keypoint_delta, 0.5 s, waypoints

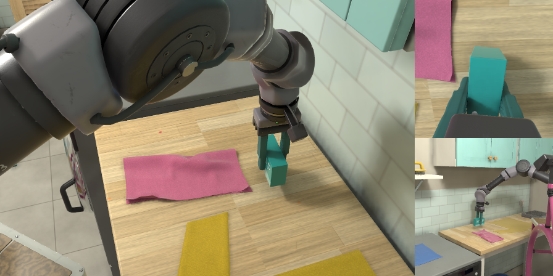R 143 604 580, 5 100 1, 98 -5 20, 32. Camera 1514, 1 68 73, 100 -2 0

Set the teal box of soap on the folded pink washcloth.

R367503501492497499484503495
